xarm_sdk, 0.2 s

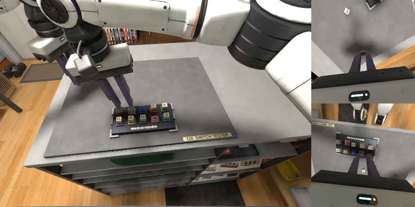R 407 95 83, 2 -17 -99, -10 98 -17, 26. L 523 275 69, 0 0 -100, -95 32 0, 17. Base. Head 0 52. Camera 145 1 412, 62 0 -79, 0 -100 0
right.set_servo_cartesian([407.4, 95.4, 83.1, -170.4, -0.1, -174.1])
right.set_gripper_position(175)
left.set_servo_cartesian([523.4, 274.6, 69.1, -179.8, 0.2, -108.7])
left.set_gripper_position(114)
base.move(0.0, 0.0, 0.0)
head.move(0.0, 51.9)

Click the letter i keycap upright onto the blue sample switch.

right.set_servo_cartesian([407.4, 44.3, 84.8, -172.0, -0.4, -174.1])
left.set_servo_cartesian([502.0, 228.8, 83.2, -179.7, -0.3, -86.6])
left.set_gripper_position(1)
